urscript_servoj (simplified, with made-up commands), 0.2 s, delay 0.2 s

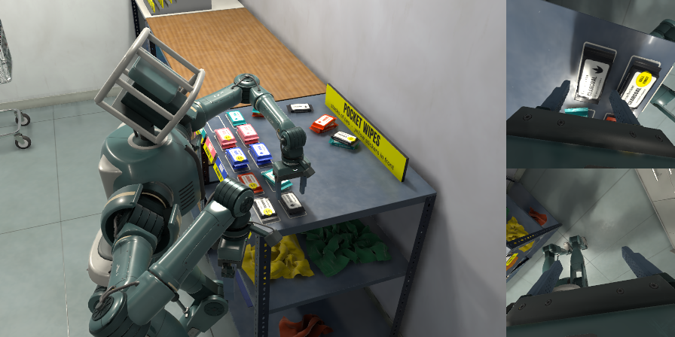R joints 145 80 -107 126 -59 114 -124, 279 -333 249, -1 0 -100, -9 -100 0, 110. L joints 94 54 -99 116 -90 84 -4, 409 214 42, 0 0 -100, -91 -41 0, 73. Torso joints 346. Base. Camera 355 -1083 1065, -4 81 -58, 100 6 1
right: servoj([2.5253, 1.3991, -1.8646, 2.1940, -1.0300, 1.9950, -2.1572])
right: rq_move(0)
left: servoj([1.6435, 0.9372, -1.7259, 2.0180, -1.5752, 1.4656, -0.0748])
left: rq_move(85)
set_torso([0.346])
set_base([0.000, 0.000, 0.0000])

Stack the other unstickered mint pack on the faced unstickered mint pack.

right: servoj([2.5249, 1.4002, -1.8649, 2.1934, -1.0310, 1.9952, -2.1587])
left: servoj([1.6607, 1.2504, -1.7042, 2.1256, -1.5728, 1.5094, -0.0620])
set_base([0.000, 0.000, 0.0001])
